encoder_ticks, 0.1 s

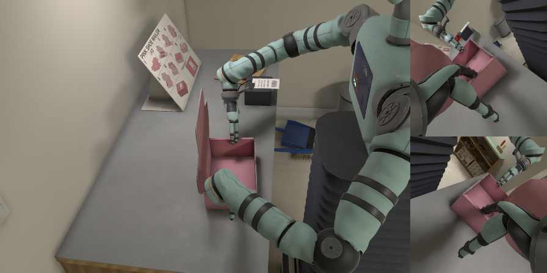R joints 42 47 -47 94 110 -80 -31, 429 -143 84, 0 -4 -100, -5 100 -4, 81, tips 13 -10 103, 18 94 102, 5 96 105. L joints 34 53 -40 100 112 -79 -31, 413 192 90, 0 0 -100, -5 100 0, 81, tips 12 11 103, 19 -94 102, 3 -99 104. Torso joints 344. Base. Camera 333 886 937, 15 -75 -64, -99 -13 -8
2526,2580,1514,3119,3302,1140,1699,81,13,-10,103,18,94,102,5,96,105,2433,2655,1597,3183,3317,1155,1700,81,12,11,103,19,-94,102,3,-99,104,344,0,0,2048

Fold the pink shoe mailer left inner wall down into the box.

2530,2578,1512,3103,3294,1142,1707,77,13,-10,103,18,86,105,4,90,105,2469,2625,1573,3129,3307,1130,1689,77,12,11,103,18,-86,105,4,-87,105,344,-8,-8,2065
